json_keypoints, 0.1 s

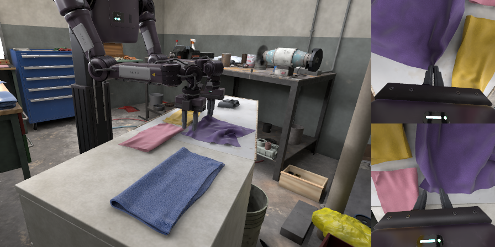R 538 -101 840, 0 0 -100, 100 4 0, 32. L 539 121 840, 0 0 -100, -99 -12 0, 3. Base. Camera 906 -868 1160, -42 84 -34, 89 46 4
{"right": {"points": [538.8, -101.1, 960.3, 512.3, -102.3, 840.4, 564.2, -99.9, 840.2]}, "left": {"points": [539.1, 120.4, 960.0, 527.6, 119.4, 840.1, 550.1, 122.1, 840.0]}, "base": [0.0, 0.0, 0.000]}

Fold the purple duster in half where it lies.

{"right": {"points": [529.3, -99.7, 954.5, 505.2, -99.3, 834.6, 552.1, -100.0, 834.3]}, "left": {"points": [539.1, 120.4, 960.1, 526.6, 119.2, 840.1, 551.2, 122.2, 840.0]}}
